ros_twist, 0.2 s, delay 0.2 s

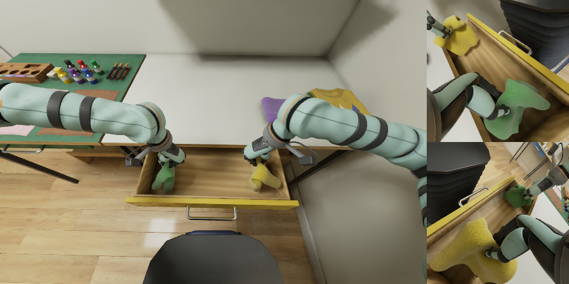R 402 -131 818, 0 -27 -96, 0 96 -27, 9, tips 13 18 105, 18 40 105, 3 40 107. L 408 145 788, 0 45 -89, 0 89 45, 6, tips 13 -19 105, 18 -37 104, 3 -37 104. Base. Head 0 41. Camera 218 0 1225, 54 0 -84, 0 -100 0

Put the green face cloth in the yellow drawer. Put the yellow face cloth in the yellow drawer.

right_twist: {linear: {x: 0.000, y: 0.000, z: 0.000}, angular: {x: 0.00, y: 0.00, z: 0.00}}
right_gripper: {position: 0.000}
right_thumb: {thumb_x: 0.000, thumb_y: 0.000, thumb_z: 0.000}
right_index: {index_x: 0.000, index_y: 0.000, index_z: 0.000}
right_middle: {middle_x: 0.000, middle_y: 0.000, middle_z: 0.000}
left_twist: {linear: {x: 0.001, y: -0.050, z: -0.029}, angular: {x: 0.02, y: 0.00, z: -0.01}}
left_gripper: {position: 0.000}
left_thumb: {thumb_x: 0.000, thumb_y: 0.000, thumb_z: 0.000}
left_index: {index_x: 0.000, index_y: 0.000, index_z: 0.000}
left_middle: {middle_x: 0.000, middle_y: 0.000, middle_z: 0.000}
cmd_vel: {linear: {x: 0.000, y: 0.000}, angular: {z: 0.00}}
head: {pan: 0.00, tilt: 0.00}
